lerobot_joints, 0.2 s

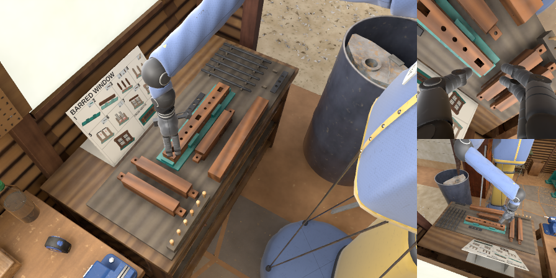R joints 80 15 -109 83 -68 -7 33, 757 13 157, -2 0 -100, -58 82 1, 59, tips 0 -42 176, 15 40 178, -15 40 178. Torso joints 933. Base. Camera 345 605 1239, 22 -51 -83, -91 -41 0
{"j1.pos": 79.5, "j2.pos": 15.2, "j3.pos": -109.0, "j4.pos": 83.3, "j5.pos": -67.8, "j6.pos": -6.8, "j7.pos": 33.3, "grip.pos": 39, "thumb_x.pos": 0.0, "thumb_y.pos": -41.5, "thumb_z.pos": 176.3, "index_x.pos": 15.2, "index_y.pos": 40.2, "index_z.pos": 178.0, "middle_x.pos": -15.2, "middle_y.pos": 40.3, "middle_z.pos": 178.0, "t1.pos": 932.8, "forward.pos": 0.0, "left.pos": 0.0, "turn_left.pos": 0.0}

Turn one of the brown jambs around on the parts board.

{"j1.pos": 77.9, "j2.pos": 9.9, "j3.pos": -105.3, "j4.pos": 79.2, "j5.pos": -71.0, "j6.pos": -8.2, "j7.pos": 49.3, "grip.pos": 39, "thumb_x.pos": 0.0, "thumb_y.pos": -42.0, "thumb_z.pos": 176.3, "index_x.pos": 15.2, "index_y.pos": 41.0, "index_z.pos": 178.1, "middle_x.pos": -15.2, "middle_y.pos": 40.7, "middle_z.pos": 177.6, "t1.pos": 932.7, "forward.pos": 0.0, "left.pos": 0.0, "turn_left.pos": 0.0}
